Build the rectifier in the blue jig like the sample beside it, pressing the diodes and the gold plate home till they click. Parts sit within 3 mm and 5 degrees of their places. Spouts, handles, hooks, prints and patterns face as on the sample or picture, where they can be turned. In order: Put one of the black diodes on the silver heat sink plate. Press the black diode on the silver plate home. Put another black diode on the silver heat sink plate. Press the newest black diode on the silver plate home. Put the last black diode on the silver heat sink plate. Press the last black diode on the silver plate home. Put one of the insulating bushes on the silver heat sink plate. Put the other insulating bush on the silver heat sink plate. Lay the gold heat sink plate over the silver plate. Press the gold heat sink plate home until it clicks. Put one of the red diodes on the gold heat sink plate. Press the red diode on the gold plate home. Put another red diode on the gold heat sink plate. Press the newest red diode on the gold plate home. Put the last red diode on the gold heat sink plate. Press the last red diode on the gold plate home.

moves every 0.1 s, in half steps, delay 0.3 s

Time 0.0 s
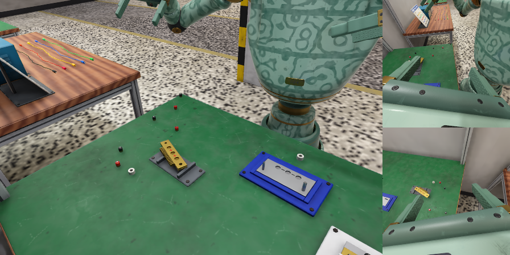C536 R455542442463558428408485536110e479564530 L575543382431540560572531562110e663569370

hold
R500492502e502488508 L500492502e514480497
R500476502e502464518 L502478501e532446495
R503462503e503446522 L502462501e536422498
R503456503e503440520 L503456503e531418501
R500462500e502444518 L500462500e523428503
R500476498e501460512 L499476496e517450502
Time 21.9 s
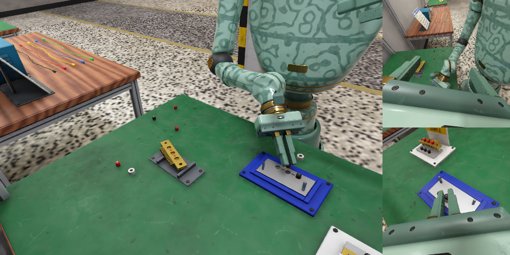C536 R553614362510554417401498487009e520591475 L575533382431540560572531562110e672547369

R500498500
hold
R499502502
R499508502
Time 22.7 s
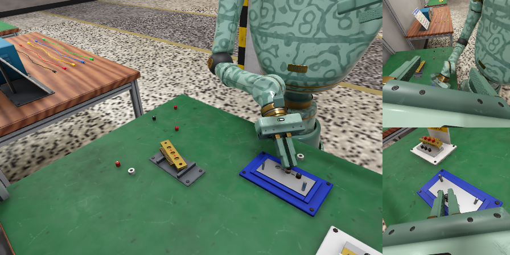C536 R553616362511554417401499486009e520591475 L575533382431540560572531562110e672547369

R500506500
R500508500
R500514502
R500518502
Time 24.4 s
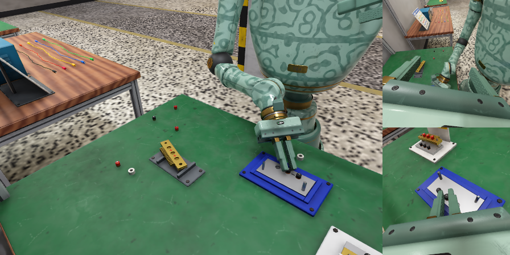C536 R553618362511554417401498487020e519591475 L575533382431540560572531562110e672547369

R500492500e505502503
R500486500
R502482501
R500480500498500500480
R498486500
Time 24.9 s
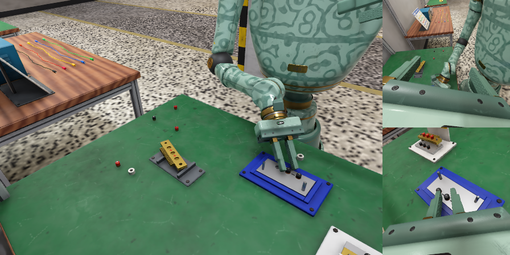C536 R553618362511555417401498486020e520591475 L575533382431540560572531562110e672547369

hold
R500498502
R500502502
R500508502
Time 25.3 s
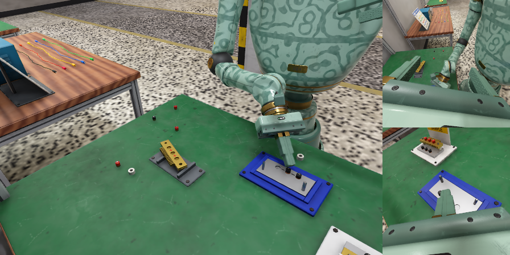C536 R553614362510554417401498486000e520591475 L575533382431540560572531562110e672547369

R500510502
R500512500
R500516500
R500522502502500500500
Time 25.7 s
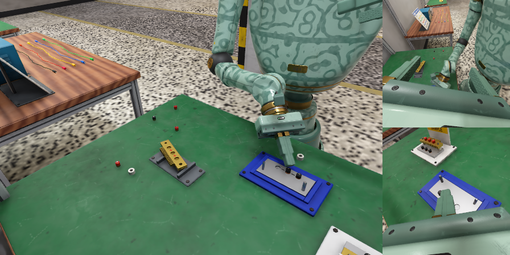C536 R553615362510554417401498486000e520591475 L575533382431540560572531562110e672547369

R499530504
R497534503
R497538503
R497540505
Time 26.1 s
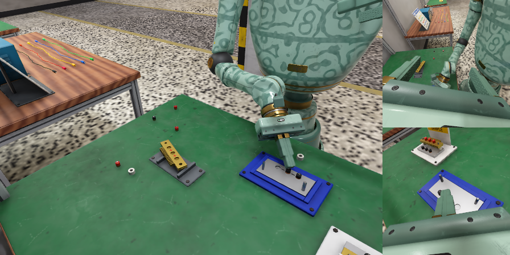C536 R553616362511552416401499486000e520591475 L575533382431540560572531562110e672547369

hold
hold
hold
R496528507
